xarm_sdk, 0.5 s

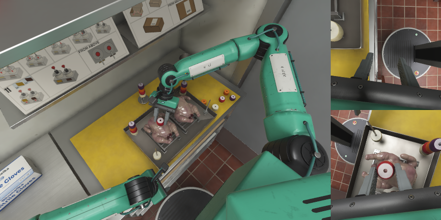R 477 -150 201, -18 38 -91, 90 43 0, 35. L 300 6 92, -7 -43 -90, -98 17 0, 49. Base. Camera 212 73 856, 38 -36 -86, -69 -72 0
right.set_servo_cartesian([476.6, -149.7, 200.6, -179.8, -25.2, 115.2])
right.set_gripper_position(270)
left.set_servo_cartesian([300.2, 5.6, 91.6, -179.8, -25.6, -100.1])
left.set_gripper_position(380)
base.move(0.0, 0.0, 0.0)

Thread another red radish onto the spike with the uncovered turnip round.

right.set_servo_cartesian([438.7, -109.9, 209.9, -179.3, -25.7, 129.1])
right.set_gripper_position(238)
left.set_servo_cartesian([300.0, 6.2, 91.5, -179.8, -25.5, -100.1])
base.move(-0.1, 0.0, 0.0)
